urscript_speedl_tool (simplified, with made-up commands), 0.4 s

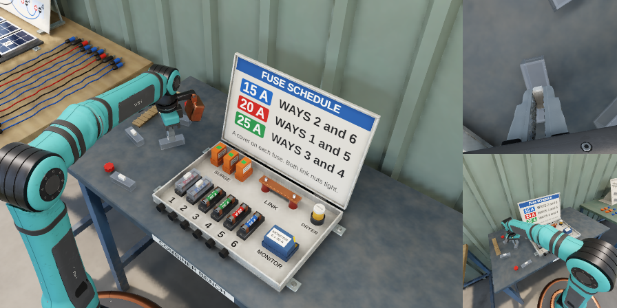R -211 1001 1109, 0 100 0, -36 0 93, 11. Camera 1032, -1 70 71, 100 1 0

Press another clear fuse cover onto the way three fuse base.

speedl(in_tool([-0.003, -0.018, -0.108, 0.00, 0.00, -0.04]), a=5)
rq_move(255)
